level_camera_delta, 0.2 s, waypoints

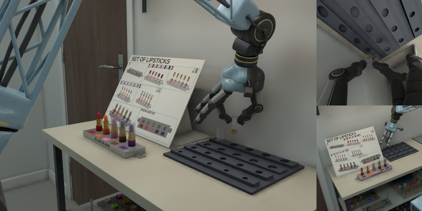R 228 224 887, -2 94 35, -99 -7 12, 14, tips 0 -19 175, 30 107 170, 0 18 177, -30 109 170. Camera 327, 0 21 98, 100 0 0

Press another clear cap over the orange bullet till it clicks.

R421439476500500500486t500532483i500492505m500452470r500497502
